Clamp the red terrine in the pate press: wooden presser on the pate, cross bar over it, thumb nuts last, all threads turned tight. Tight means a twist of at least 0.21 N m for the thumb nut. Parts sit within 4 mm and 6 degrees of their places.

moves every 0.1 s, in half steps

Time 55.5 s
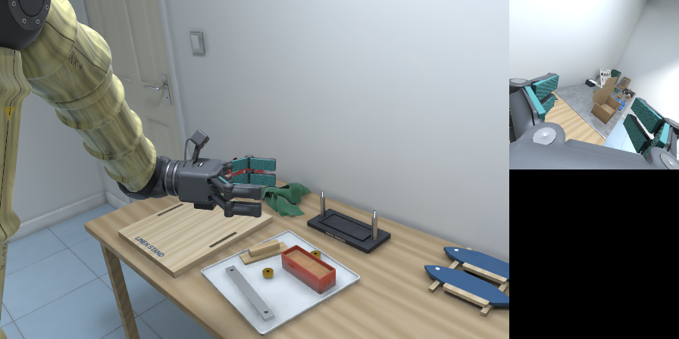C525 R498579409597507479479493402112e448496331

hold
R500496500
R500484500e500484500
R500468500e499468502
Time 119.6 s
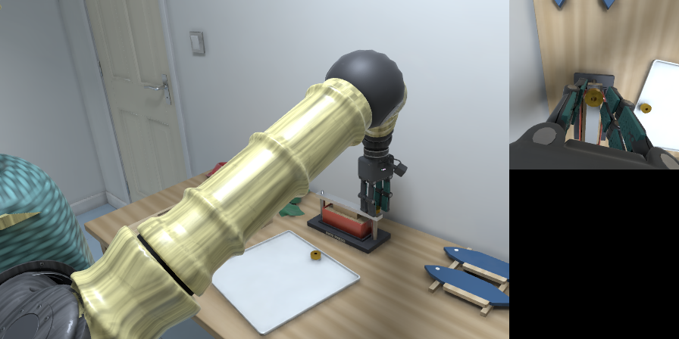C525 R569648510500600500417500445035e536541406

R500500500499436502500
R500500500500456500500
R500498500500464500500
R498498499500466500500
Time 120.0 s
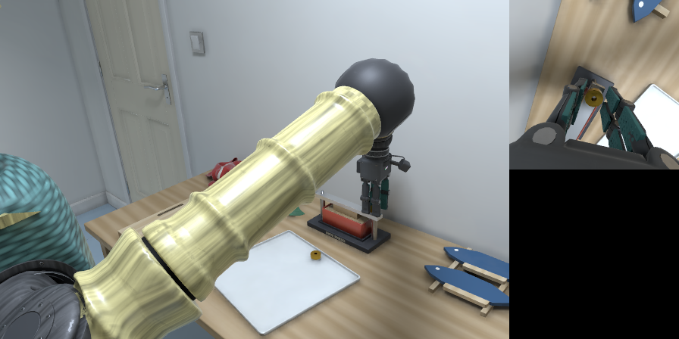C525 R569648510500600500440500420035e540544404

R500500500500466500500
R500500500500452500500
R498500499499424502500e519524485
R498500501499402502500
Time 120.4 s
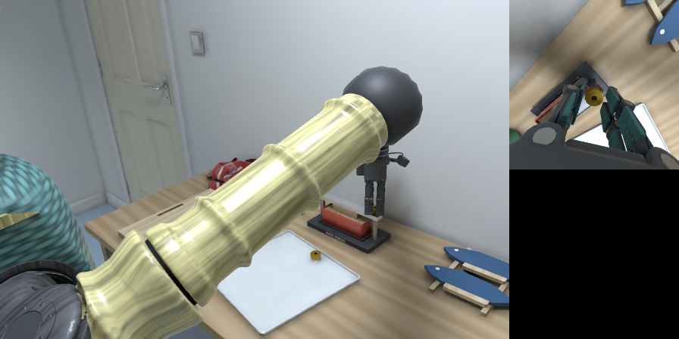C525 R568648510500600500473500404035e542547402

R500502500500394500500
R500498500502412501500
R498500499500454500500
R500500500500508500485e502504499
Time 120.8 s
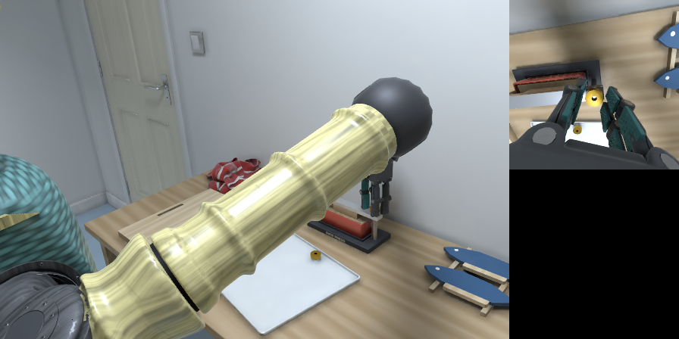C525 R569648510500600500530500405035e545551400

R500500500500562500500e494492505
R500498500500594500500
R498498499500606500500
R498498501501594498500
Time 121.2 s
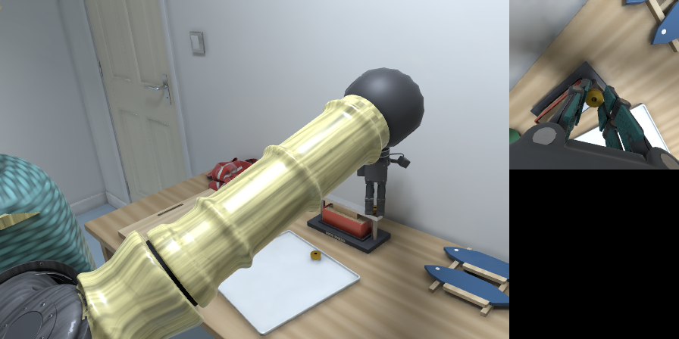C525 R569649510499600500464500407026e542547401

R500498500499566498494e487484509
R500498500500544500500
R500498500500536500500
R500498500500536500500
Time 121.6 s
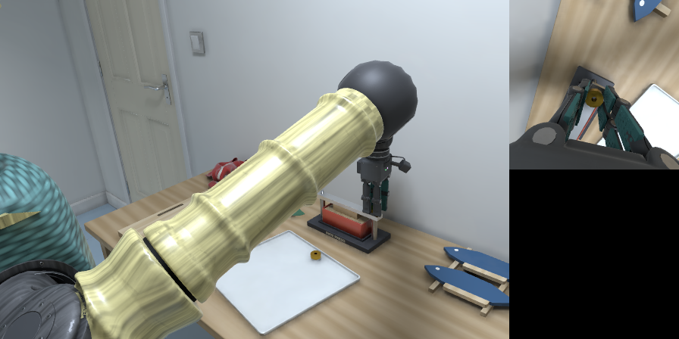C525 R569649510500600500438500422026e540545403

R498498499500536500500
R498496499500536500500
R500496500498536499500
R500496500498534499500
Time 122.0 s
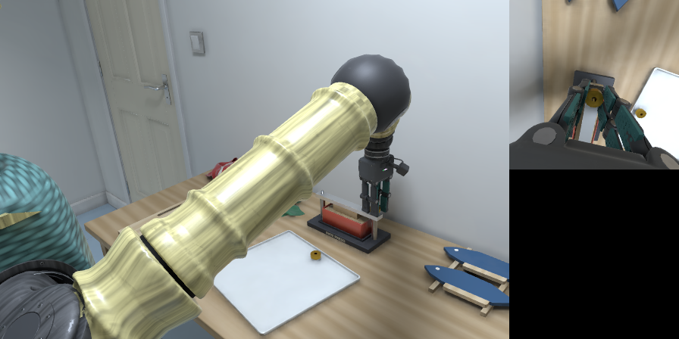C525 R569649510500600500417500444026e538543405

R498496499501534498500
R498496499501536498500
R500496500500536500500
R500496500500534500500e494496505
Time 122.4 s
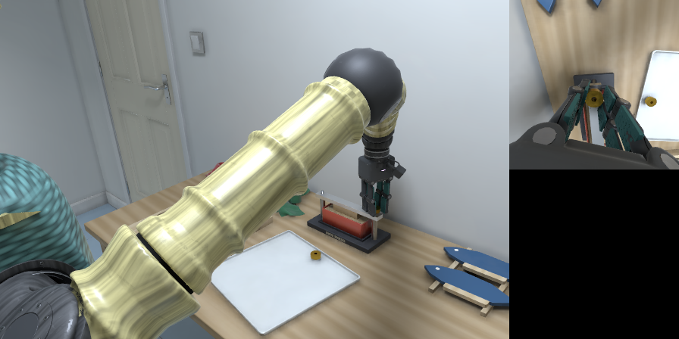C525 R569649510500600500405500468026e536541406

R500496500500534500500
R500496500500536500500
R498496499500536500500
R498496499498536499500
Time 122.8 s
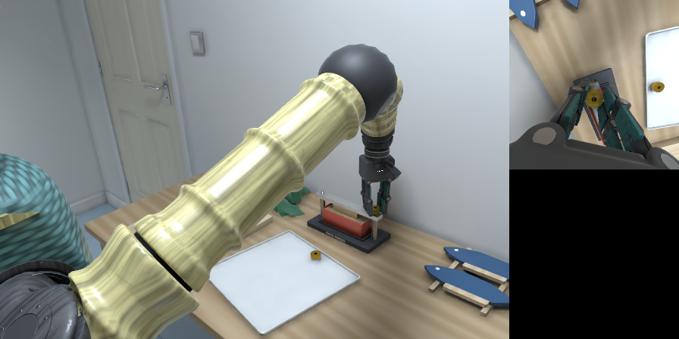C525 R569649510500600500400500494026e534539407

R500496500498536499500
R500496500501548498500
R498496499501576498500e479484515
R498496499501598498500
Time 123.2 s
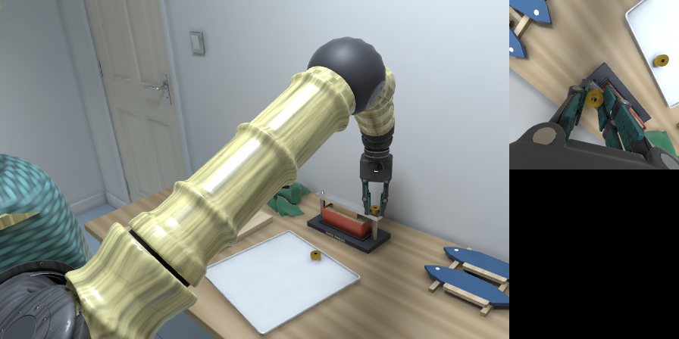C525 R569649510500600500408500539026e531537410

R500496500500606500500
R500496500498606499500
R500496500499606498500
R498496499499606498500e463484529
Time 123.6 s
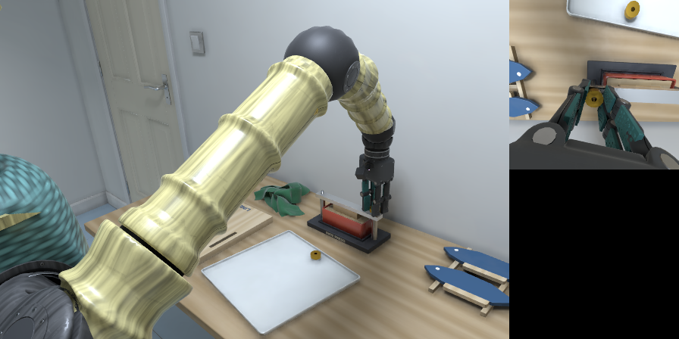C525 R569649510500600500463500593026e522533416

R498496499499608498500
R500496500501608498500
R498496499501606498500
R498496499499606498500
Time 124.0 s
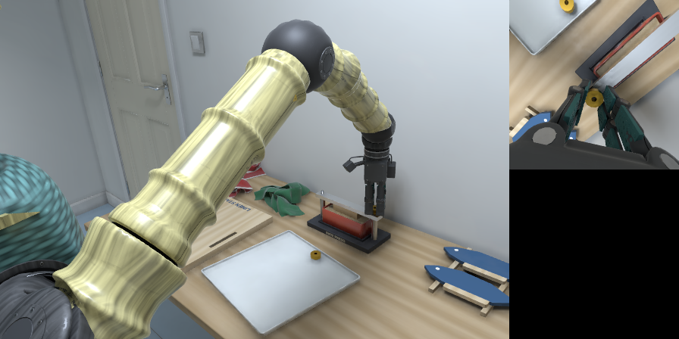C525 R569649510500600500531500595026e514530423

R498496499498608499500
R498496499500608500500e460500530
R498496499499606498500
R500496500499606498500
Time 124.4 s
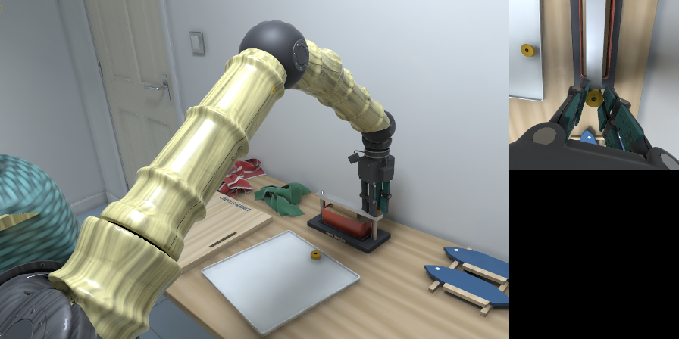C525 R569649510500600500594500535026e505530430

R498496499499606498500
R498496499501606498500e460506530
R498496499501608498500
R498496499501588498500
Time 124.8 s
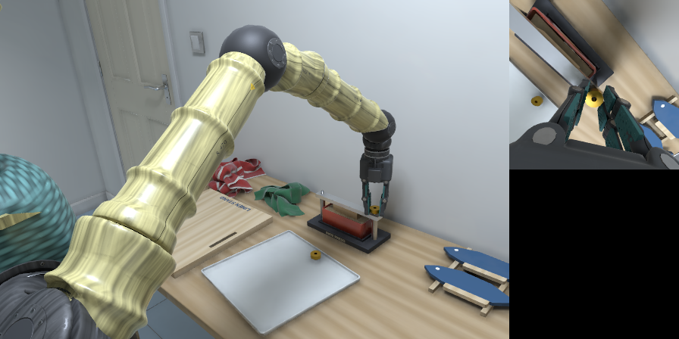C525 R569649510500600500591500458026e496532436

R498496499499544498500
R498496499498512499500
hold
hold
hold
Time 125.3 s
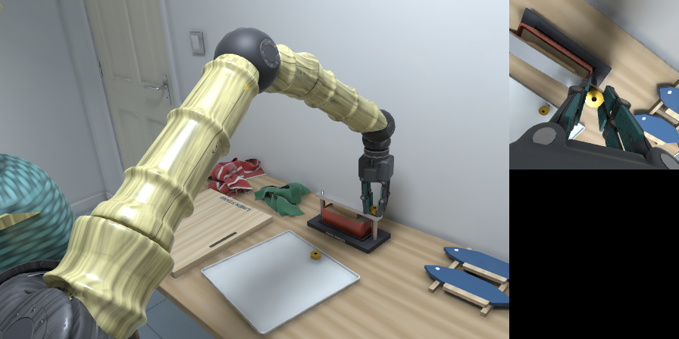C525 R569649510500600500585500448026e493533438

R498496499500454500510
R498496499500410500500
R500496500499392502500
R500500500499392502500e550490464
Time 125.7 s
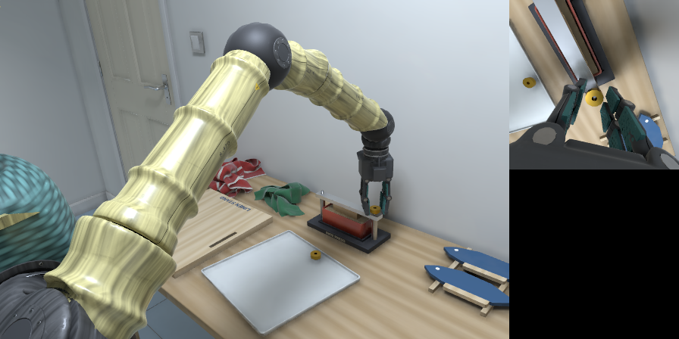C525 R569648510500600499600500508036e498531434

R500500500499394502500
R501498498499394502500
R498498499499392502500
R500500500501392502500
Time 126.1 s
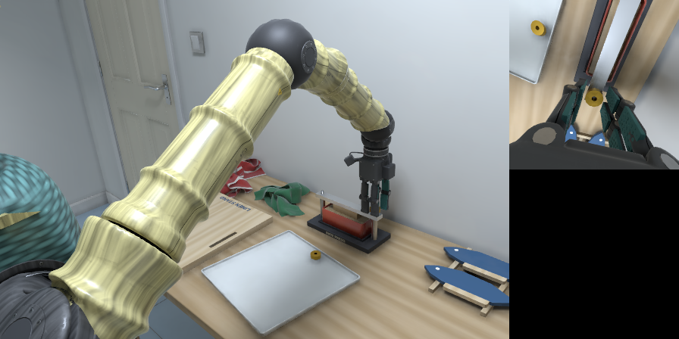C525 R568648510500600499564500577036e508530427

R500502500501394502500
R500500500500394500500e545506465
R498500499500394500500
R500500500499394502500
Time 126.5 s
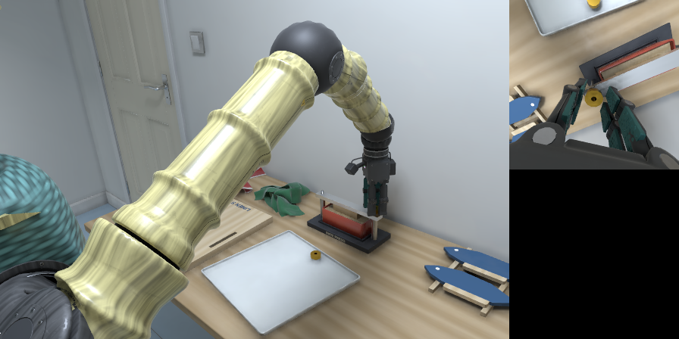C525 R569648510500600500491500600036e517531420

R500500500499394502500
R500500500500394500500
R498500499500392500500e542516468
R498498499499392502500
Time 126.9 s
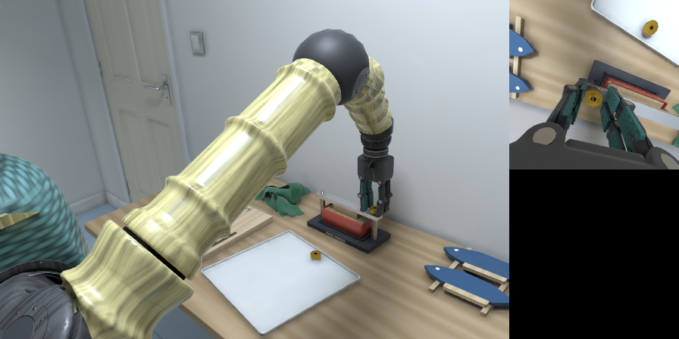C525 R568648510501600500422501562036e526534414

R500500500499394502500
R500502500499394502500
R498500501499394502500
R500498500502398501500e535524473
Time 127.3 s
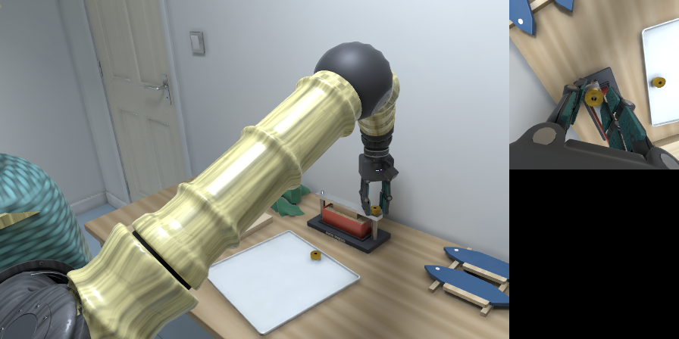C525 R568648510500600500401500489036e533539409

R500500500502422501500
R500500500500450500500
R498498501500462500500
R498498499500466500500
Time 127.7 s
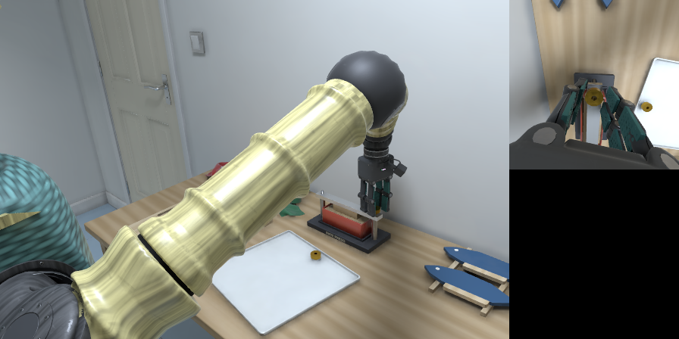C525 R569648510500600500411500454036e537542405

R501500498500466500500
R500500500499466502500
R498500501499464502500
R499500502500464500500
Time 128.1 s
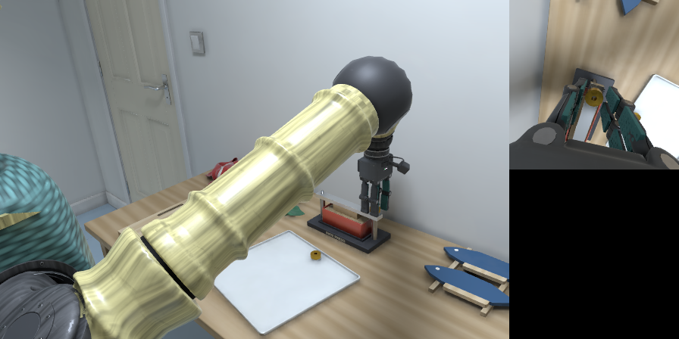C525 R569648510500600500429500430036e539543404

R500500500500466500500e511512491
R500500500500466500500
R500500500500464500500
R498500499500460500500
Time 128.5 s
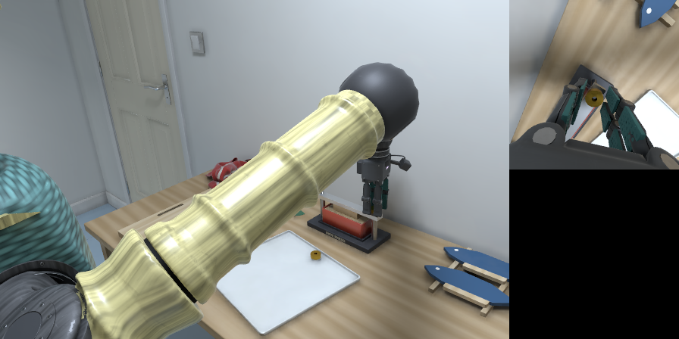C525 R569648510500600500450500414036e541546403

R498498499500436500500
R498498499500410500500e519522485
R500500500500396500500
R500500500499400502500
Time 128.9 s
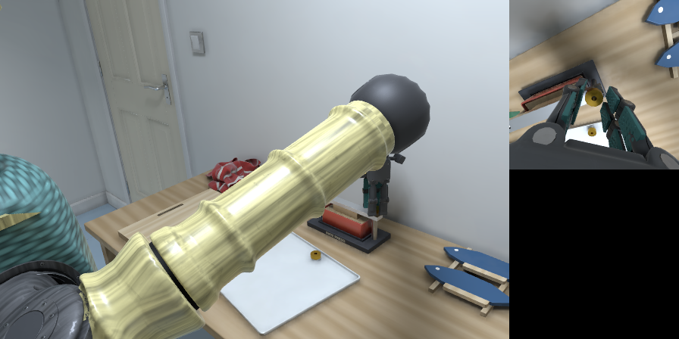C525 R569648510500600500513500401036e544549400

R500500500499436502500
R500500500500484500484
R500498500501542498500e498494501
R498498499501584498500
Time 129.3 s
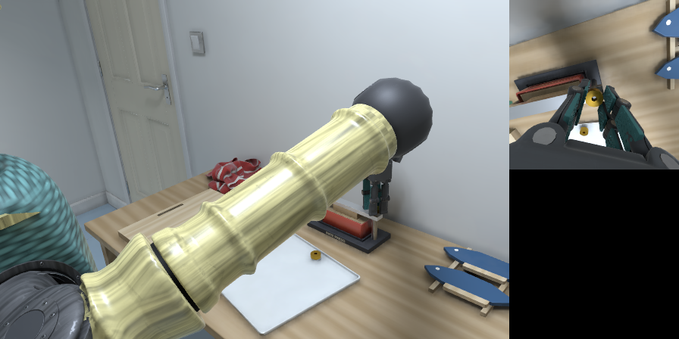C525 R569648510500600500510500401026e545551400

R498498499500604500500
R498498499500604500500
R498498499500578500500
R498498499500550500500
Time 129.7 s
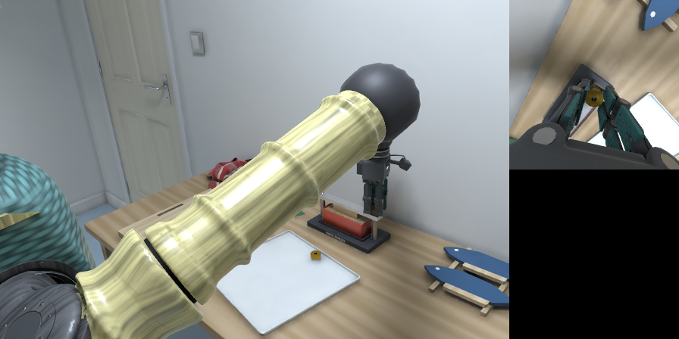C525 R569648510499600500448500415026e541546402

R498498499498538499500e494496507
R498498499499536498500
R498498499500536500500
R500498500500536500500
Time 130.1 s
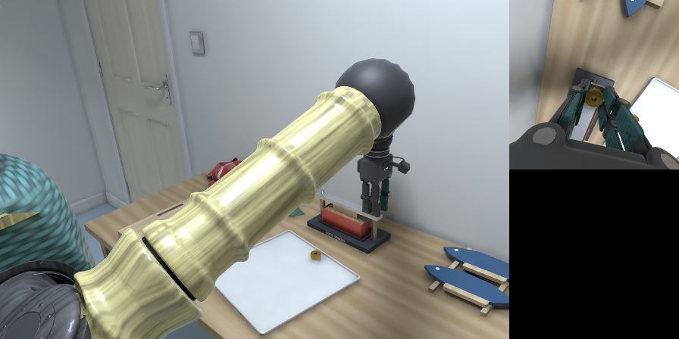C525 R569648510500600500427500432026e540544404

R500498500500534500500
R500498500500534500500
R498498499500536500500
R498498499500536500500
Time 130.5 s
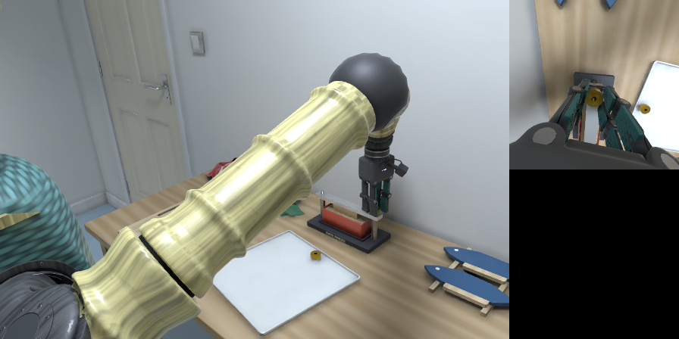C525 R569649510500600500412500453026e538542405

R498498499500534500500
R498498499501534498500
R498498499501536498500
R500498500498536499500e494498507
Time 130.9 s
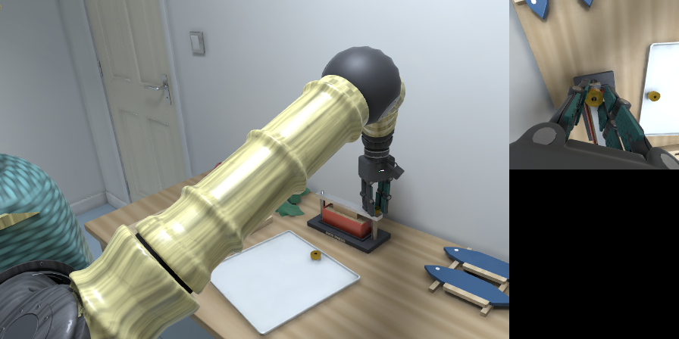C525 R569649510500600500402500478026e535540407

R500498500498536499500
R500498500500534500500
R500498500500534500500
R498498499500540500500
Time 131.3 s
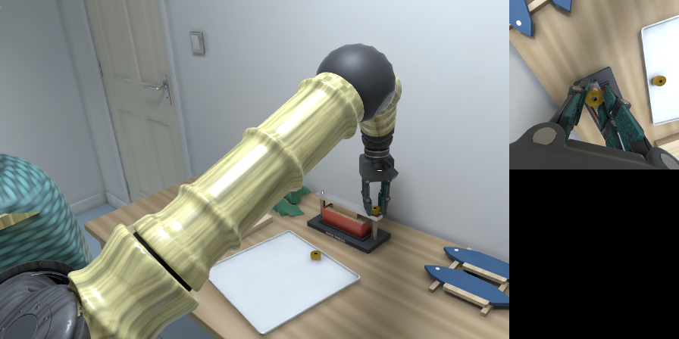C525 R569649510500600500400500504026e534539408

R498498499501566498500
R498498499501592498500
R498498499501604498500
R500498500498606499500e463482527
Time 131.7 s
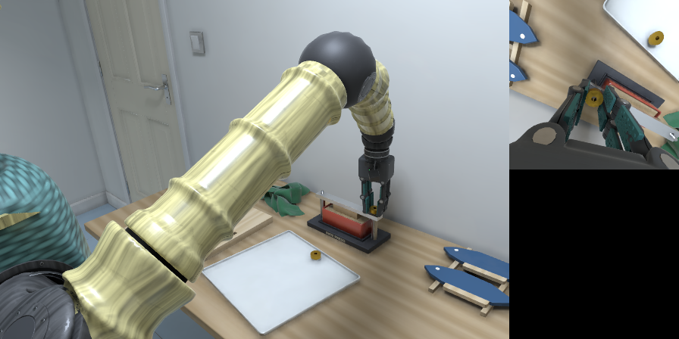C525 R569649510500600501425499566026e528535412

R500498500498606499500
R500498500499606498500
R498498499499608498500e460484530
R498498499499608498500
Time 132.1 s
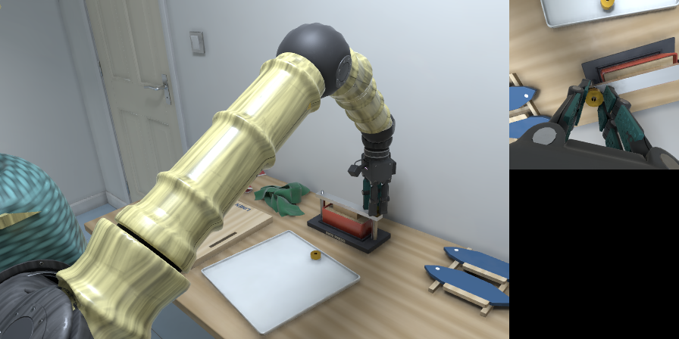C525 R569649510500600500494500600026e520532418

R500498500501606498500
R500498500499606498500
R500496500498608499500
R498496499500608500500e458496530
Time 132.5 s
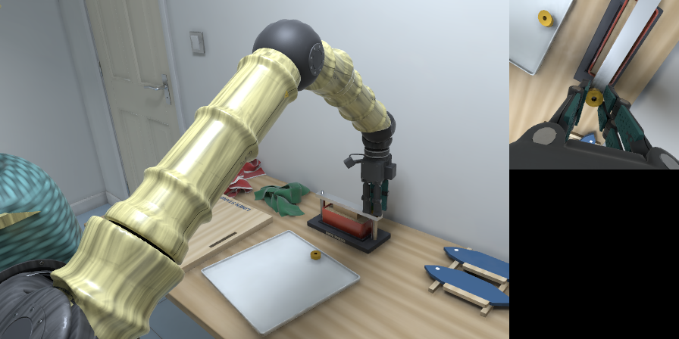C525 R569649510499600500568500574026e510530425

R498496499499606498500
R498496499499606498500
R498496499499606498500
R498496499501608498500e460506530
